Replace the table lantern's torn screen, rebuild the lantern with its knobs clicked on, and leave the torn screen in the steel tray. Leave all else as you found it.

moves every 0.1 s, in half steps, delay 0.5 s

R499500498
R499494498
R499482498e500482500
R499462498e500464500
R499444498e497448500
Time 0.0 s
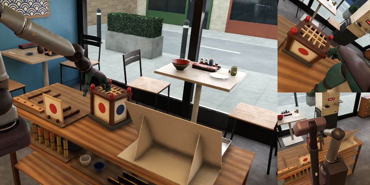C523 R453623547500600500570500572096t515488623i521606624m504606625r487607622l472604602e380526474

R499434498e493444500
R499436498e493444500
R500440497e496446501
R499446498e500448500
R500452497e504448499
R499464498e512450499
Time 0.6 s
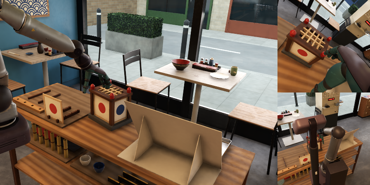C523 R453615547500600500570500572096t515488623i521606624m504606625r487607622l472604602e379519474

hold
R499492498
hold
hold
hold
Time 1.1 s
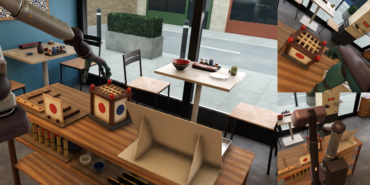C523 R453604547500600500570500572096t515488623i521606624m504606625r487607622l472604602e379508474

Rr500497501
Ri501500500m501500500r500476499l501488505
Ri502500500m502500500r501442481l505457504
Ri502500500r502441455l507438480
Rr503463450l505451456
Rl503479459
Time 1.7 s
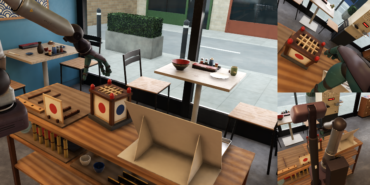C523 R453603547500600500570500572096t515488623i521606624m504606625r487606622l472604602e380506474

Rr501499489l501498478
Rl500501492
Rr500500498 B500498501
Rr500501496l500501497 B503491504
B507479510
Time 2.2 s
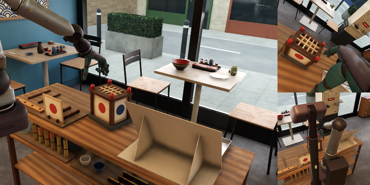C523 R453603547500600500570500572096t515488623i523606624m506606625r490539571l479538566e380506474

Rr500500498 B511466517
B515455523
B518446527
B520441529
B520440530
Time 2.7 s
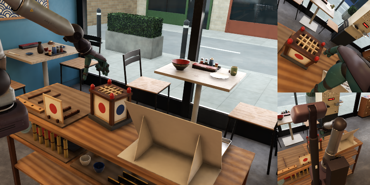C523 R455602547500600500569500573096t515488623i523606624m506606625r490540567l479539560e383506472

B519443529
B518448527
B515456523
B511466517
B506479511
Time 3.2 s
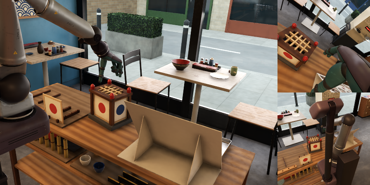C523 R478603543500600500560500580096t515488623i523606624m506606625r490540566l479539559e410506463

hold
hold
hold
hold
hold
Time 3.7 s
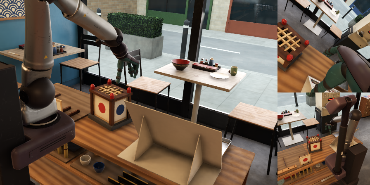C523 R491603543499600500555500583096t515488623i523606624m506606625r490540566l479539559e431506458

hold
hold
hold
R485514514500502500500t500506501i500491501m500493500
R470530530500504500500t500512501i500485501m500488500
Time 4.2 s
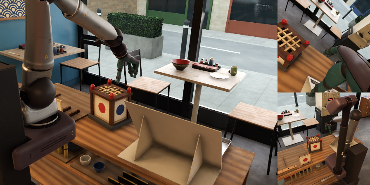C523 R490603543500600500555500584096t515488623i523606624m506606625r490540566l479539559e431506457

R454544547500504500500t500512501i501486500m500488500e516500541
R448552554500506500500t500513500i501489500m500488500e525502546
R445556556500506500500t500512500i500488500m500488500e529504550
R443558557502506499500t500513500i500487500m500488500e527506560
R442556559502506499500t500512500i500488500m500488500e523508566
R448548552t500511500i500489500m501488500e513508567
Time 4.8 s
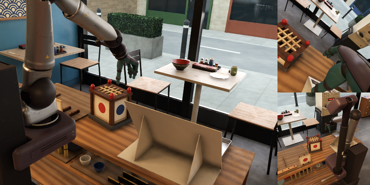C523 R487606546500600500556501583084t515497624i523593626m506597625r490540566l479539559e432506461

R458538542502504499500t500510500i500495500m501489500e505506560
R474522524t500507500i500496500m500495500
Rt500503500m500496500
R496502500t500499500i500499500m500499500
Rt500506499i499496499m500495499r500500499l500500499
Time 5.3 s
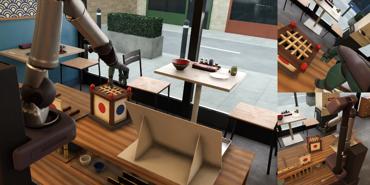C523 R476618558500600500560501580046t515515624i524575625m506579625r490540566l479539559e438507474

Rt500501500i500499500m500499500r500501500l500499500
Rt500506499i500497500m500497499r500501499
Rt500499500i500502500m500502500r500500501l500500501
Ri500502500
R500498496
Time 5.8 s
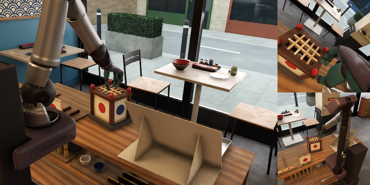C523 R472622562500600500561500579032t515522624i524569625m507570625r490540566l479539559e438508479

hold
hold
R498498496
hold
hold
R501502497
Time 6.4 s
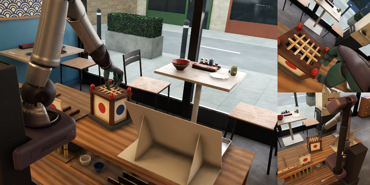C523 R472622562500600500561500579029t515525624i524569625m506569625r490540566l478539560e438508478

R500520496
R501540493
R500556491
R499560494t500504500i500496500m500496500
R498546496
R499528498i500496500m500496500
R501510497t500503500i500495500m500496500
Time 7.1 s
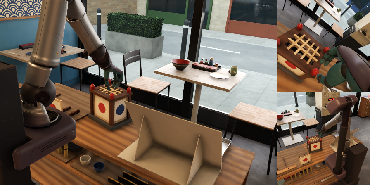C523 R472623562500600500561500579029t515525624i524569625m506569625r490540566l478539560e438508481

Rt500503500m500496500
hold
Rt500504499m500499499r500500499
Rt501512497i499494498m500495498r500500497l501500497
Rt502519493i498491496m499492496
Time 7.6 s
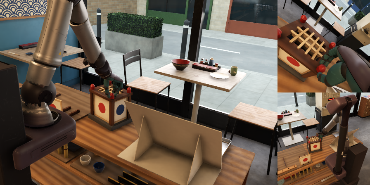C523 R472633561500600500561500580022t515529624i524565625m506565625r490540566l478539560e441510488

Rt502517495r500500497
R499498498i499490497m499491497r500500497l501500497
R499498507t502517494i499489497m500491497
R497498517r500500497
R499498521t501516495i498491498m500492497r499500497l500500498
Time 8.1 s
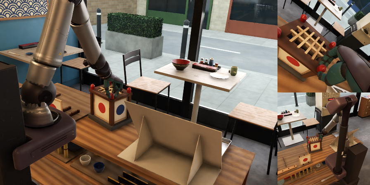C523 R472633561500600500561500579014t515533623i523562625m506562624r491540564l479539557e441510488

R498496519t501514495i498493498m500493497l500500498
R498494514t502515495r500501497l500500498
R497490508t502514496i499495498m500495498r500501498l500501498
R498488496t503513496
R498486487t502512497i499496499m500496499r500501499
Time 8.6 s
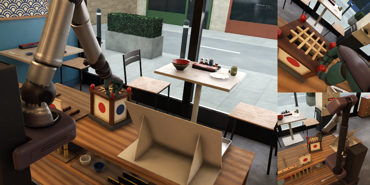C523 R472633563500600500561500579013t515532624i524560625m506561624r491540560l479539554e441511489

R498486479l500501499
R499488476r500501499
R499490480t501510497r499501499
Rt500508497m500496498r499502499l500501500
Rt500507498i500495498
